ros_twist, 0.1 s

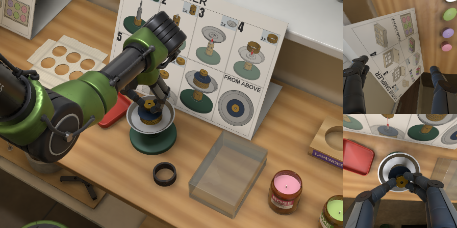R 472 -46 127, 6 -9 -99, 55 -83 10, 13, tips 0 -14 143, 12 16 145, -12 16 145. L 383 547 280, 35 29 -89, -94 11 -33, 126, tips 0 75 145, 12 -74 147, -12 -74 147. Base. Camera 39 -726 1154, 35 48 -80, 77 -64 -4

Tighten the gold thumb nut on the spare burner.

right_twist: {linear: {x: 0.000, y: 0.000, z: 0.000}, angular: {x: 0.00, y: -0.01, z: -0.07}}
right_gripper: {position: 0.000}
right_thumb: {thumb_x: 0.000, thumb_y: 0.000, thumb_z: 0.000}
right_index: {index_x: 0.000, index_y: 0.000, index_z: 0.000}
right_middle: {middle_x: 0.000, middle_y: 0.000, middle_z: 0.000}
left_twist: {linear: {x: 0.000, y: 0.000, z: 0.000}, angular: {x: 0.00, y: 0.00, z: 0.00}}
left_gripper: {position: 0.126}
left_thumb: {thumb_x: 0.000, thumb_y: 0.000, thumb_z: 0.000}
left_index: {index_x: 0.000, index_y: 0.000, index_z: 0.000}
left_middle: {middle_x: 0.000, middle_y: 0.000, middle_z: 0.000}
cmd_vel: {linear: {x: 0.000, y: 0.000}, angular: {z: 0.00}}
